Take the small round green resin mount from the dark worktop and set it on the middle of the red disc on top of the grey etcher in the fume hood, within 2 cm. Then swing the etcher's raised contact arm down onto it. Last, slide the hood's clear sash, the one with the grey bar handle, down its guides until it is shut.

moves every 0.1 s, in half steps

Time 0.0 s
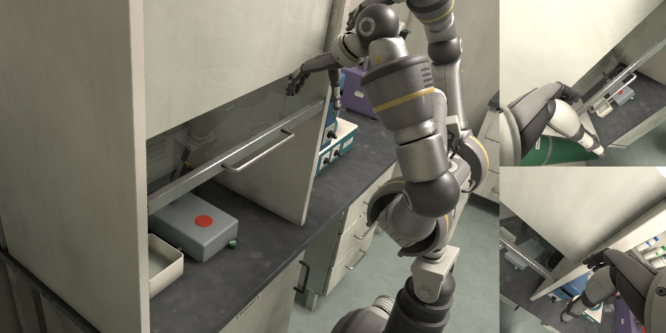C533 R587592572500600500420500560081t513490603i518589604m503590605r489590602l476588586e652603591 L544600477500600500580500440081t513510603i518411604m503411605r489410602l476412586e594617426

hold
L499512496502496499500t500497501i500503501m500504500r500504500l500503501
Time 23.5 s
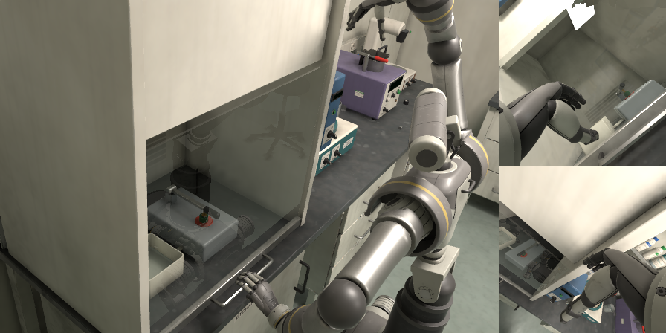C533 R588592572500600500420500560081t513490603i518589604m503590605r489590602l476588586e652603591 L523748484436546562531589466050t512492605i518429606m503430605r490429602l477428592e564680414

hold
hold
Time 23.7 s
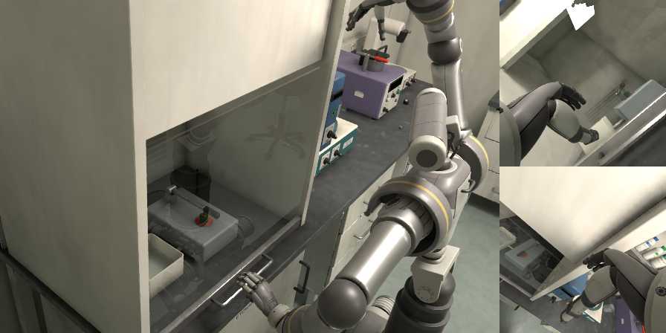C533 R588592572500600500420500560081t513490603i518589604m503590605r489590602l476588586e652603591 L523748484436546562531589466050t512492605i518429606m503430605r490429602l477428592e564680414

done
